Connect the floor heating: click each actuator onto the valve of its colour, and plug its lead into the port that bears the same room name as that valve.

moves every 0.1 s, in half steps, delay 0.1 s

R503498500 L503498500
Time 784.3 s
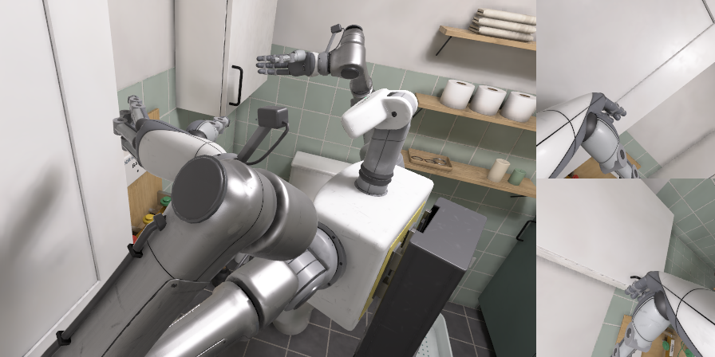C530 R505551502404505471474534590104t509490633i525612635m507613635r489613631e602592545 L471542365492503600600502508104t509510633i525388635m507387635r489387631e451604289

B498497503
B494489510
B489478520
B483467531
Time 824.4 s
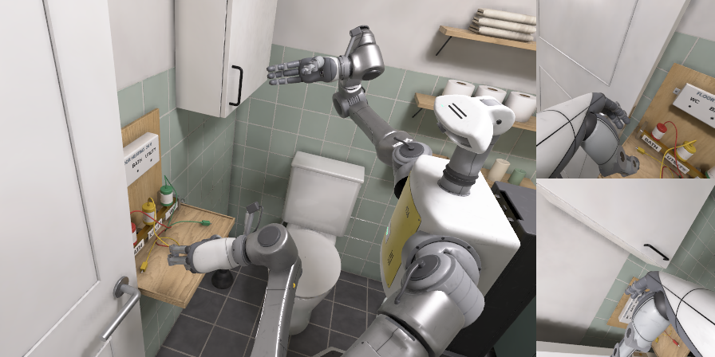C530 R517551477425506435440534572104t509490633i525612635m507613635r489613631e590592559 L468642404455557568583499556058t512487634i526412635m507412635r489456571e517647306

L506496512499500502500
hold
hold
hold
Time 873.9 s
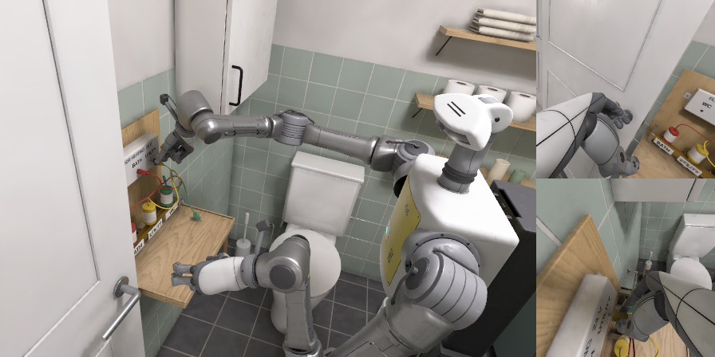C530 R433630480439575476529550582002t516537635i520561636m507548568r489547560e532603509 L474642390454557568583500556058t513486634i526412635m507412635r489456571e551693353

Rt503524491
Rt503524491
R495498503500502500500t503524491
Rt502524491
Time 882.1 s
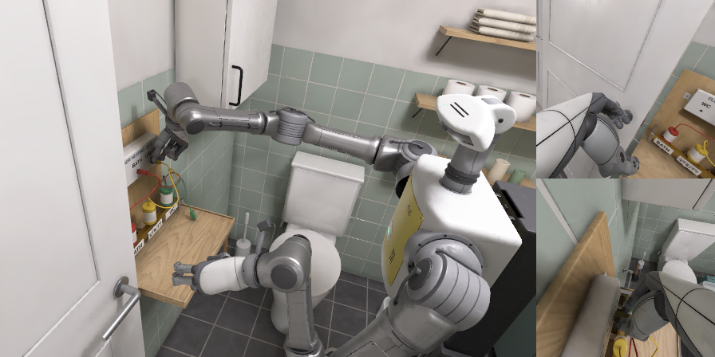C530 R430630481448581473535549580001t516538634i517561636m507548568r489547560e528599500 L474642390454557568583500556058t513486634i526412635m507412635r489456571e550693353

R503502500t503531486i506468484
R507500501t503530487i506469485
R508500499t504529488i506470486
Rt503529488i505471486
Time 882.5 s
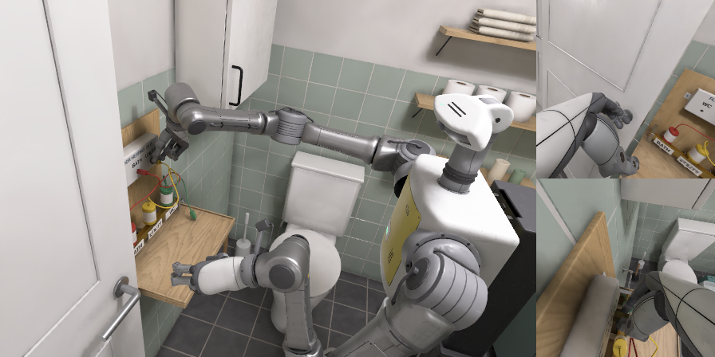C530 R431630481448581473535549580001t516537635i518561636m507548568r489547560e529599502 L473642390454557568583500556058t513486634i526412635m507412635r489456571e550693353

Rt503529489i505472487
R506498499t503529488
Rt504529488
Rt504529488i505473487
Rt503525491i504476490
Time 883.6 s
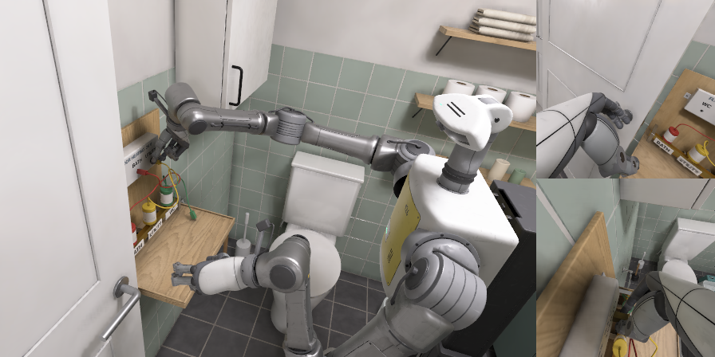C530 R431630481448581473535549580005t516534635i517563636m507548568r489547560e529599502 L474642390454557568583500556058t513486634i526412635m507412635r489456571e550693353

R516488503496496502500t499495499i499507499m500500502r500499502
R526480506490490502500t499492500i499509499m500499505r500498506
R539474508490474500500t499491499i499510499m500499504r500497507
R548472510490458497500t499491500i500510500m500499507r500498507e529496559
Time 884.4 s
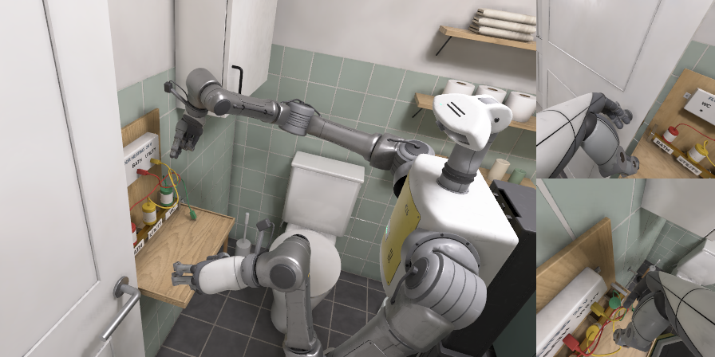C530 R445623482471582451500551586025t514522634i517579635m507547577r489544571e537598517 L474642390454557568583500556058t513486634i526412635m507412635r489456571e550693353

R533504501519428489500
R532508502519428489500
R529512503520428491500
R528514500521430493500
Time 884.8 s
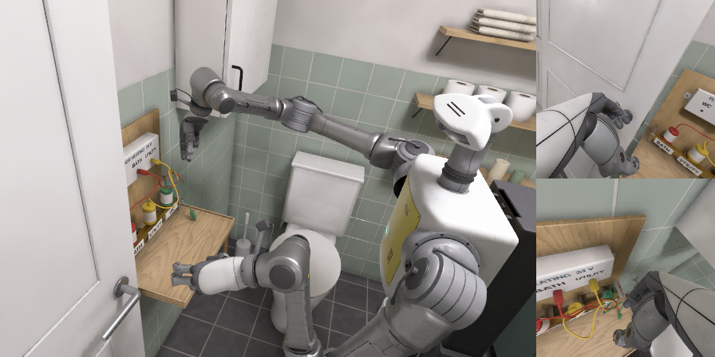C530 R452625483503590456459541581026t514521634i517580635m506547580r489544571e539596521 L474642390454557568583500556058t513486634i526412635m507412635r489456571e551693353

R527518498521430499500
R527520498522428502500e517502524
R527522498522428502500 Le497500500
R527524498522428505500
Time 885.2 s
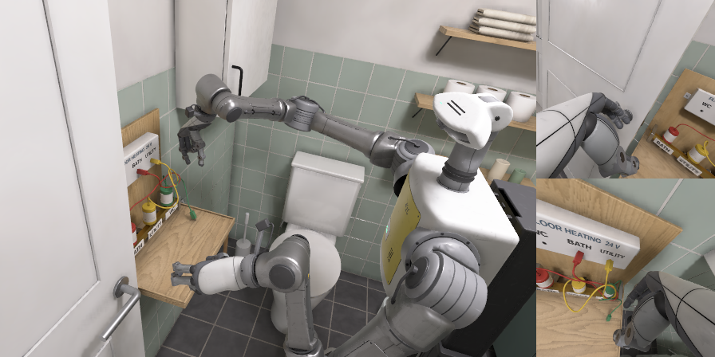C530 R458629483521595478423530556026t514521634i517580635m506547580r489544571e542596525 L474642390454557568583500556058t513486634i526412635m507412635r489456571e551693353

R526530500521428506500
R523528500518430509500e526512531
R526532500516430513500
R524532502516430515500
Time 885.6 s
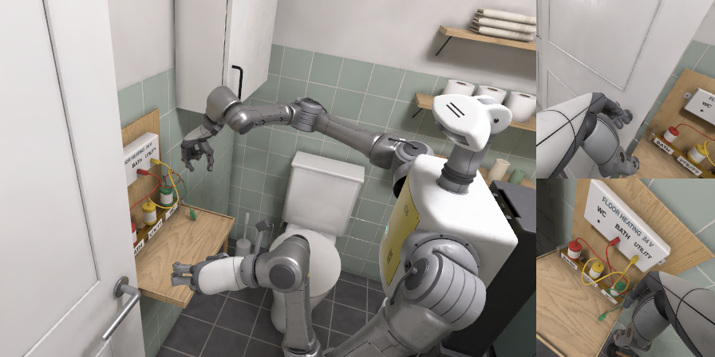C530 R463636485521598504403520514026t514521634i517580635m506547580r489544571e547599531 L474642390454557568583500556058t513486634i526412635m507412635r489456571e550694353

R524536502515428517500
R522538502512428517500
R519540502508430519500
R516544505505430519500
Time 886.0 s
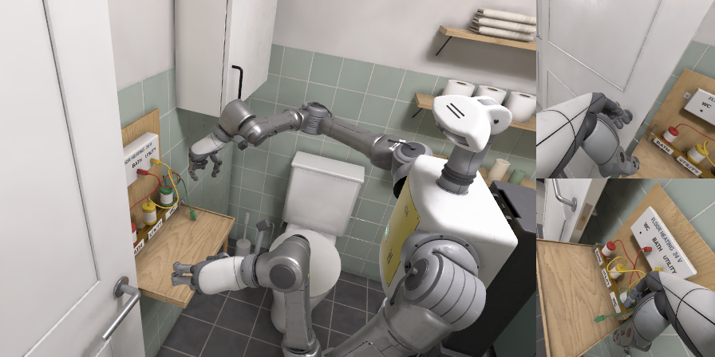C530 R466644486502598521407509465026t514521634i517580635m506547580r489544571e555604539 L474642390454557568583500556058t513486634i526412635m507412635r489456571e549694354

R514548508504428521500e551534536
R511552509502428522500e549528532
R507562511498430522500
R500576513497432520500
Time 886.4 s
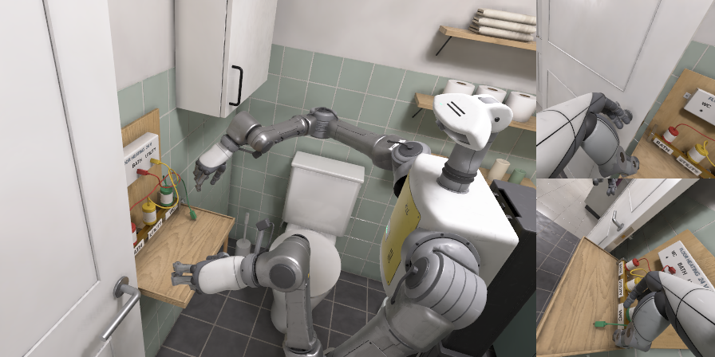C530 R468654487476595518436499423026t514521634i517580635m506547580r489544571e566611547 L474642390454557568583500556058t513486634i526412635m507412635r489456571e550693353

R489582514496444517500
R483580512497460513500
R482568506498478506500
R485554503499490502500
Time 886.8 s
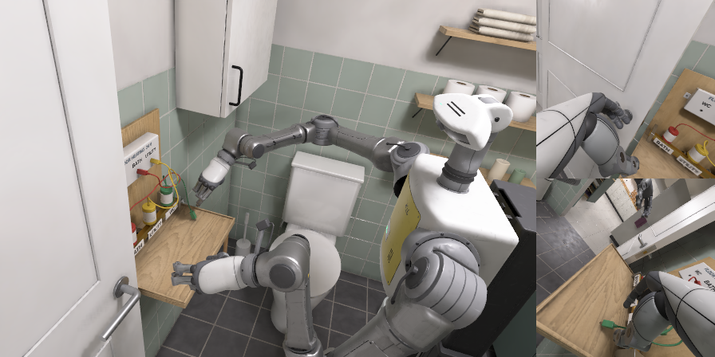C530 R464671489462592505467491406026t514521634i517580635m506547580r489544571e569618548 L474642390454557568583500556058t513486634i526412635m507412635r489456571e551693353

R492534501
R498518499
R501506498
R501502498
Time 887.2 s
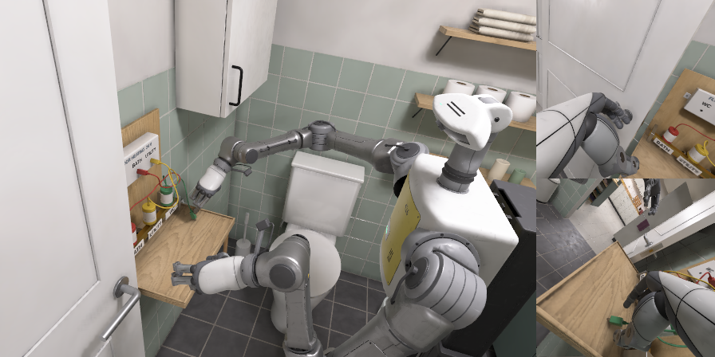C530 R463678490462592503470491405026t514521634i517580635m506547580r489544571e568623546 L474642390454557568583500556058t513486634i526412635m507412635r489456571e551693353

hold
hold
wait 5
R498502496499496502500t501503500i500497500
R494506495497492503500t501506500i500495500
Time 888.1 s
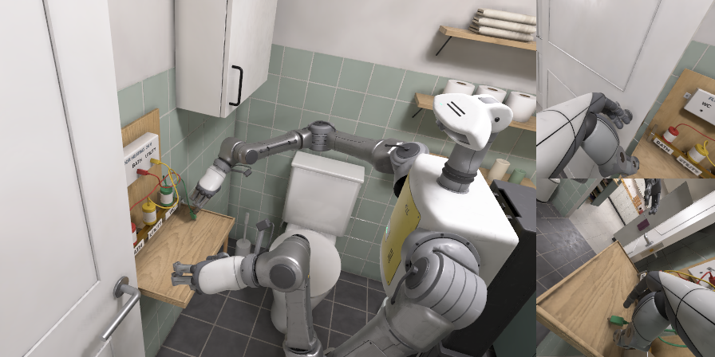C530 R462678490462592503470491405026t514521634i517580635m506547580r489544571e567624546 L474642390454557568583500556058t513486634i526412635m507412635r489456571e551693353

R487514497495484506500
R483520499494480508500t501505500i500495500
R484522497495482506500t500504500i499495500
R485518496496486505500t500504500i499495500
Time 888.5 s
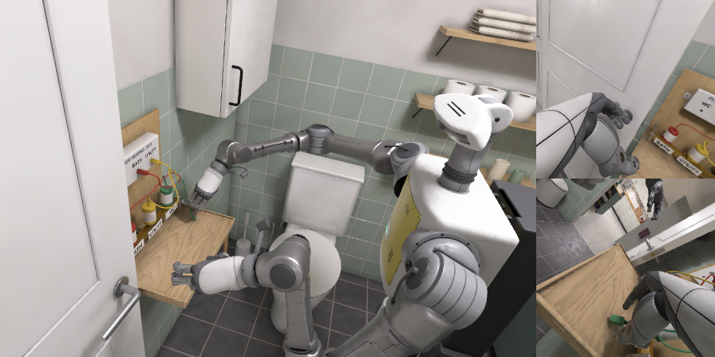C530 R459681489458590495481486403017t515528634i517574636m506547580r489544571e565628542 L474642390454557568583500556058t513486634i526412635m507412635r489456571e551693353

R491512498497492503500t501504500i500495500
R497508497t500504500i500494500
R500502497t501504500i501494500
Rt500504500i500494500
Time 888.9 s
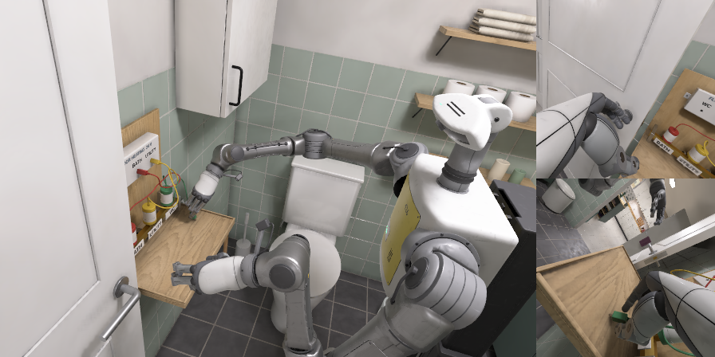C530 R457684489456590492487484402010t515532634i517569636m506547580r489544571e563631541 L474642390454557568583500556058t513486634i526412635m507412635r489456571e551693353

Rt501504500i501494500
Rt500504500i500494500
Rt500502500
Rt501508498i501492497m500500499r500500499
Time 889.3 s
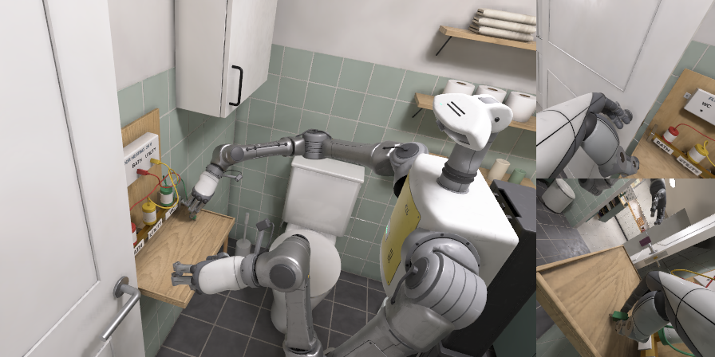C530 R457684488456590492486484402003t516535635i517563636m506547580r489544571e563631540 L474642390454557568583500556058t513486634i526412635m507412635r489456571e551693353

Rt502516494i503484493m501500496r500500497
Rt502522491i504479490
R501496498t502521492i504480491r500500497
R504488498t502522493i504480492m500500497r500500497
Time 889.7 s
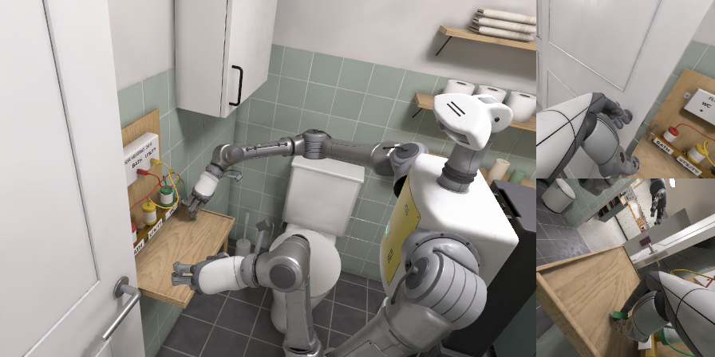C530 R457684488456590492486484402001t516537634i517561635m507547577r489544568e563631540 L474642390454557568583500556058t513486634i526412635m507412635r489456571e551693353

R507476495500502500500t502521493m500500497r500500497e496482505
R512456489501510496500t502521492m500500497r500500497
R513438484502524491500t502520493i499479491m500500497r500501497
R513422477501542486500t502520493m500500497r500501497
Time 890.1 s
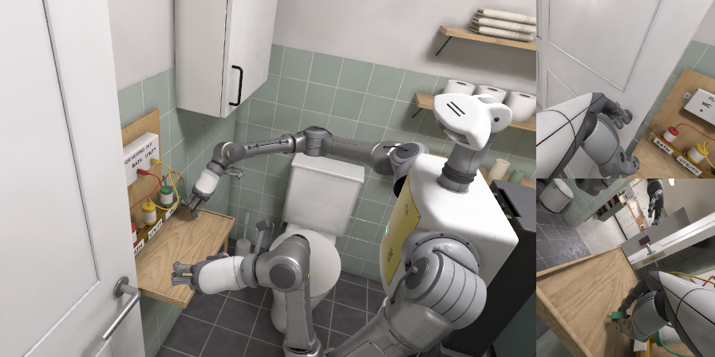C530 R458680488457590493483485403000t516538634i523561636m507547574r489544565e564627542 L474642390454557568583500556058t513486634i526412635m507412635r489456571e551693353

R511418473502556481500
R507422469499566479500t504520492i493479490m500500497r500501498
R504430470495570478500
R500436472493570479500t505520492m500501498r500501498
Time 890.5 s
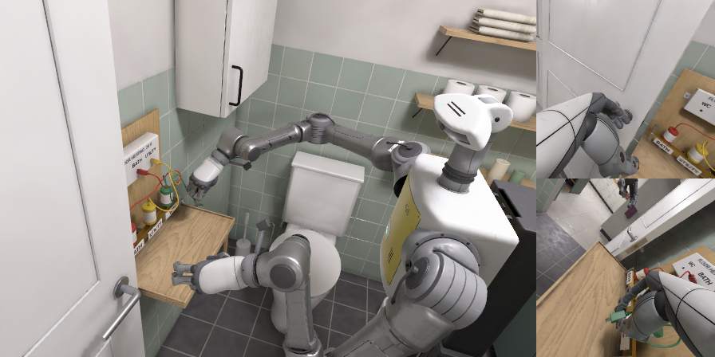C530 R460664484469595508448490415000t517538634i528560636m507547571r489545562e563615545 L474642390454557568583500556058t513486634i526412635m507412635r489456571e551693353

R498440473492570478500t506521492i501480491m500501498r500501499
R497446472489568478500t506522492i503481492
R495450471487568482500t506522492i501480491m500501499
R494456472485568483500t507521492i498479490
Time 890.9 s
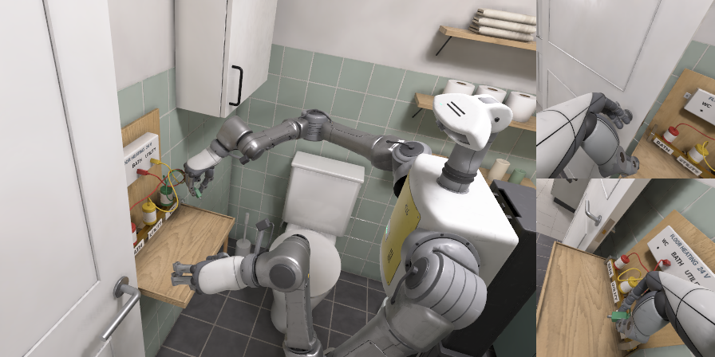C530 R460652479490599512413498451001t516537634i523561636m507548568r489546560e556611540 L474642390454557568583500556058t513486634i526412635m507412635r489456571e550693353

R494458472484568485500t502521493i501478491
R494460472483568486500t502521493i504478491
R494462472483568486500t502521493
R491466473480566489500t502521493i494481491
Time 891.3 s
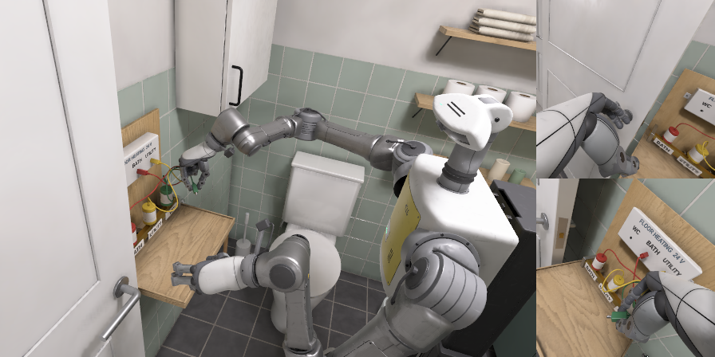C530 R459644473505600501400505498000t516538634i527560636m507549568r489546561e548608532 L474642390454557568583500556058t513486634i526412635m507412635r489456571e550693353

R490472471478566492500t502520493e467490458
R491476470477568497500t502520492e470492461 Le497500500
R492474468477568500500t501521492i504478490
R491478470477568500500t500521492i504477490
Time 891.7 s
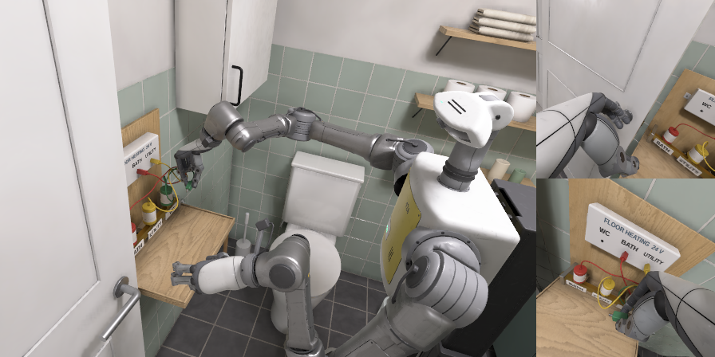C530 R457638466507598482411514543002t516537634i517561635m507549568r489546561e541605524 L474642390454557568583500556058t513486634i526412635m507412635r489456571e551693353

R488476470478568502500t500521492
R489484468479568507500t499521492i501479490
R486486466480568509500t498521493i499479491e473506453
R485488465480568512500t498521492e478488460
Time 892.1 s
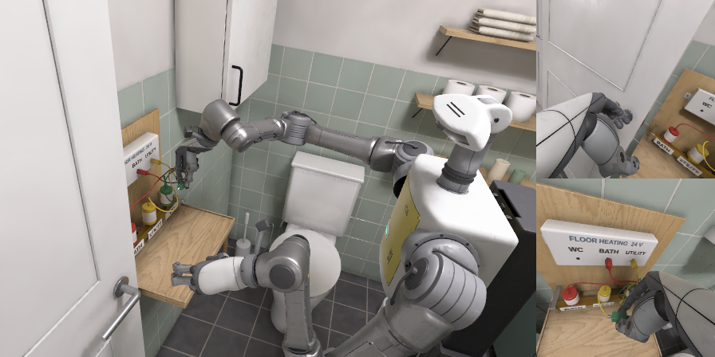C530 R454634459492594466441523577002t516537634i521561636m507549568r489546561e536607516 L474642390454557568583500556058t513486634i526412635m507412635r489456571e550693353

R482488465482568513500t497521492i502478490e478482457
R480490464483568515500t496521492i499480491
R476492463483568517500t496521492
R466494462487568520500t496521492
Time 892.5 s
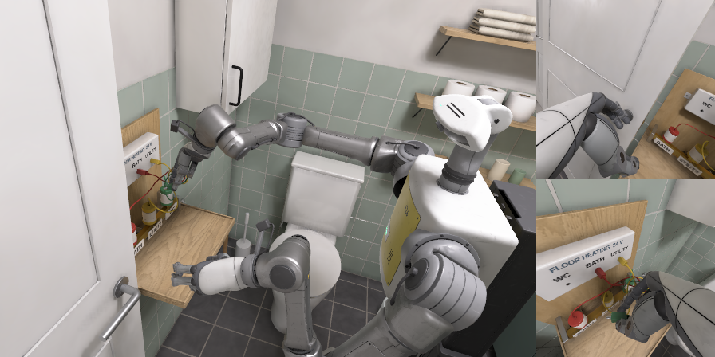C530 R448631451462586464486533593002t516537634i520560636m507549568r489546561e529606503 L474642390454557568583500556058t513486634i526412635m507412635r489456571e550694354

R456496465489564520500t495521492i503478490
R441496471495552516500t494521492i504477490
R433496482497538513500t493521492e479478408
R437496496498522509500t493522492
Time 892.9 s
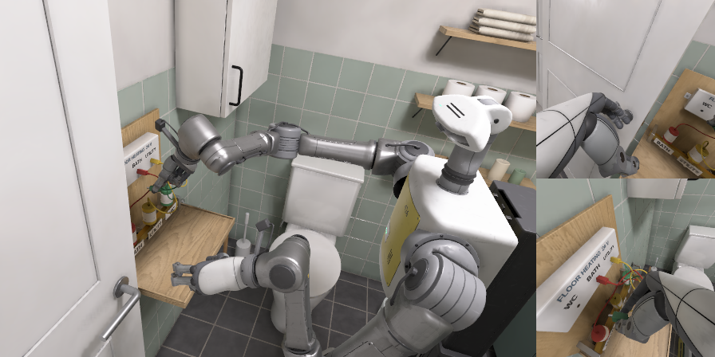C530 R438630445442579478518539590002t516536634i517560635m507549568r489546561e525606488 L474642390454557568583500556058t513486634i526412635m507412635r489456571e550694354

R448496507t493522492i503478490
R468498511500502503500t493522492
R485496509t493522492
Rt493522492i502479491
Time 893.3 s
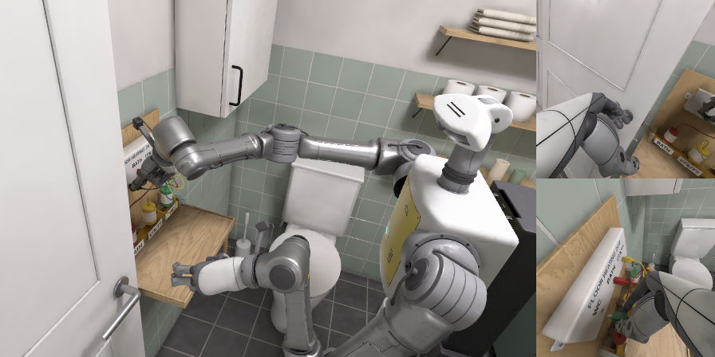C530 R426630445438576484526540588002t516536634i520560635m507549568r489546561e523602477 L474642390454557568583500556058t513486634i526412635m507412635r489456571e550693353

R500498503t493522492
Rt493522492i503478490
Rt502523492i504479491
Rt502523492
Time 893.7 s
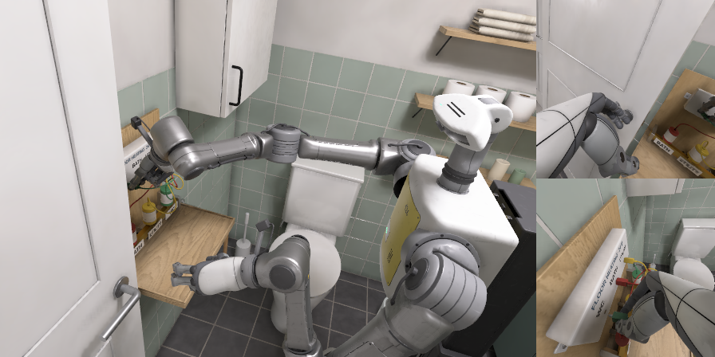C530 R425630445437576484526540588002t516536634i517560635m507549568r489546561e523602476 L474642390454557568583500556058t513486634i526412635m507412635r489456571e550693353

Rt502523492
Rt502522492
Rt502522492
Rt502522492
Rt502522492
R506498502t502522492
R506498505t502522492
Rt502522492
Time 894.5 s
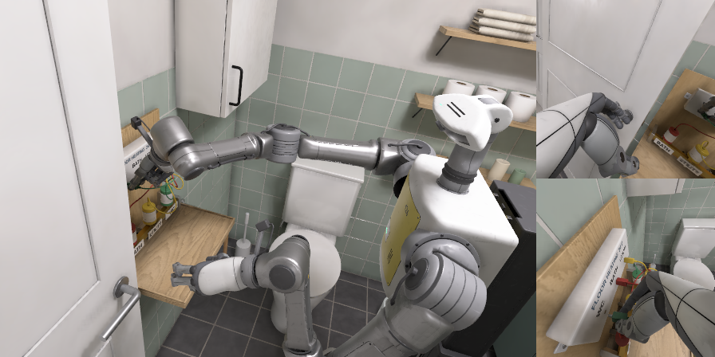C530 R426630445437576484525540588002t516536634i518560636m507549568r489546561e523602477 L474642390454557568583500556058t513486634i526412635m507412635r489456571e550693353

Rt502522492
Rt502522492
Rt502522492
R502498501498502499500t502522492
R502496501498506496500t502522492
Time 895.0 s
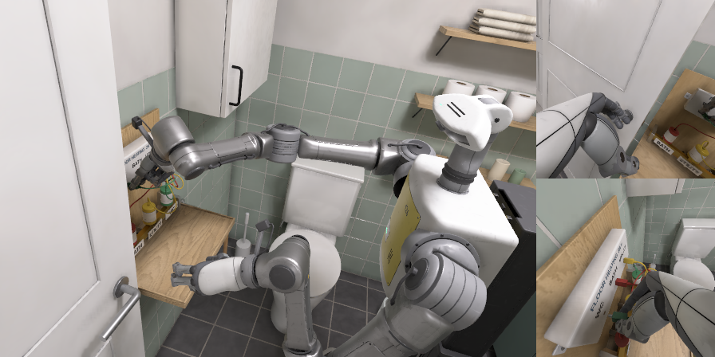C530 R426630446437576484526540588002t516536634i518560636m507549568r489546561e523602477 L474642390454557568583500556058t513486634i526412635m507412635r489456571e550693353

R499496502496510492500t502522492
R495496503496512489500t502522492
R492496504498512490500t502522492
R492496504499508494500t502522492
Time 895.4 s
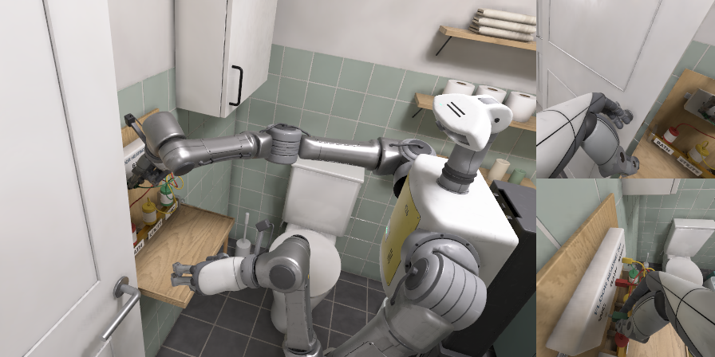C530 R424630446441580486534540585002t516536634i518560636m507549568r489546561e523600470 L474642390454557568583500556058t513486634i526412635m507412635r489456571e550693353

R495498503t502522492
R498498506t502522492
Rt502522492
Rt502522492
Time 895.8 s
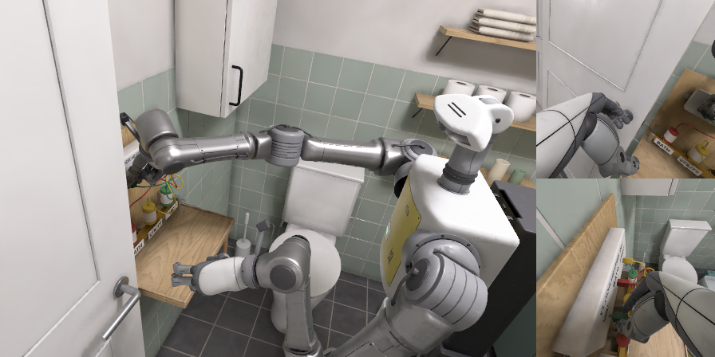C530 R423630446442581487537540584002t516536634i518560636m507549568r489546561e523597463 L474642390454557568583500556058t513486634i526412635m507412635r489456571e550693353

Rt502522492
Rt502522492
Rt502522492
Rt502522492
Rt502522492
R499500504t503532486i505470484
R495500506t505538482i507464479
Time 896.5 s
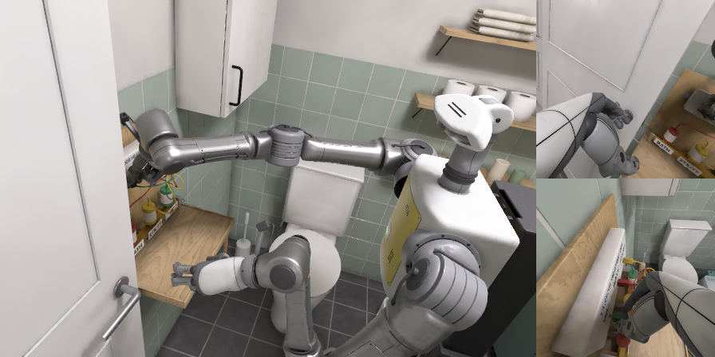C530 R423630446442581487537540584002t516536634i518560636m507549568r489546561e523597463 L474642390454557568583500556058t513486634i526412635m507412635r489456571e550693353

R491500505t505538482
R487502507t504538482
R485504509500500500500t505538482i508464479
R484504510t505538482
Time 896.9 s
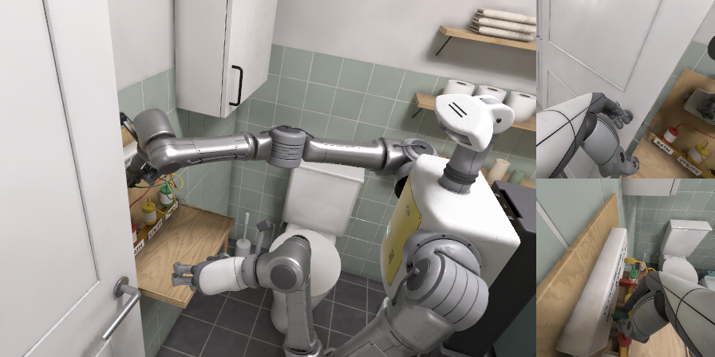C530 R421630446443581487537540584001t516537634i517560635m507549568r489546561e523596458 L474642390454557568583500556058t513486634i526412635m507412635r489456571e550693353

R488502508t505538482
Rt505537482
Rt505537482
Rt504536482
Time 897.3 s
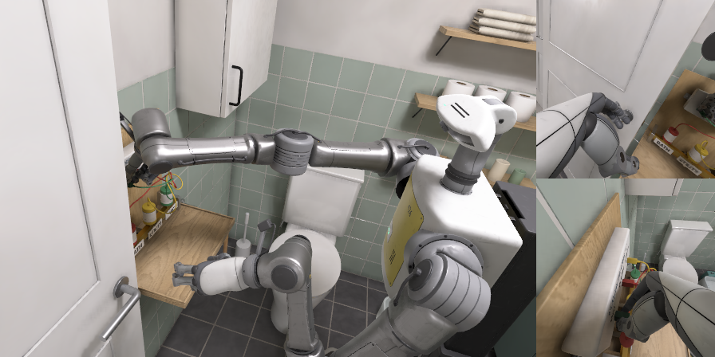C530 R420630447443581487537540584000t517539634i517562636m507549568r489546561e525594447 L474641390454557568583500556058t513486634i526412635m507412635r489456571e550693353

Rt504536482
R497502507t504533484i507465481e497500523
R501502506t504530486i507467483e494510546
R505500507t503528488i506468485e493510556
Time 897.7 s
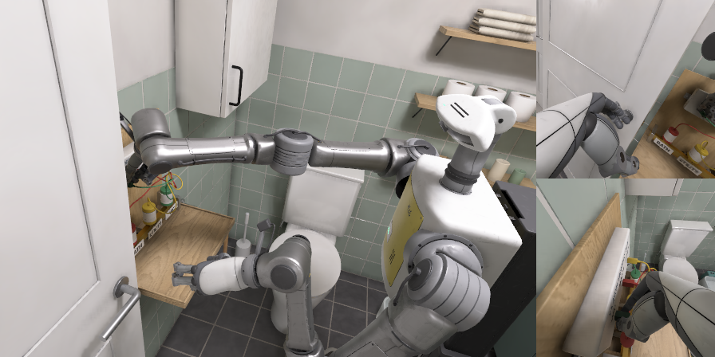C530 R420630447443581487537539584000t517539633i517562636m507549568r489546561e524593449 L474642390454557568583500556058t513486634i526412635m507412635r489456571e550693353

R511498506t503527489i506470486e492506548
R512496504t503527489i506471486
Rt503527489i505472487
Rt503526489i505473487
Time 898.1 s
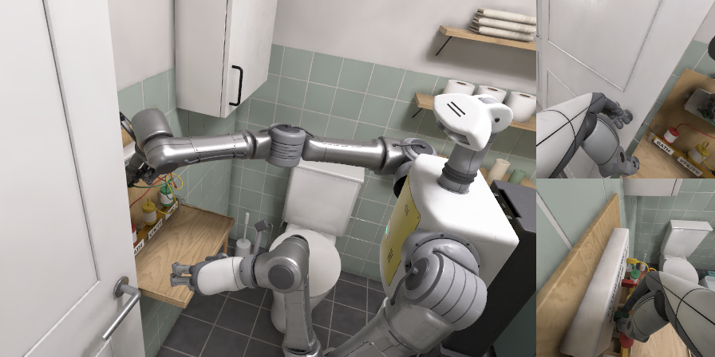C530 R420630447443581487537540584001t516538634i517561636m507549568r489546561e523595460 L473642390454557568583500556058t513486634i526412635m507412635r489456571e551693353

Rt503526490i505474488
Rt503526490
Rt503526490
Rt503526489
Rt501514495i502487495
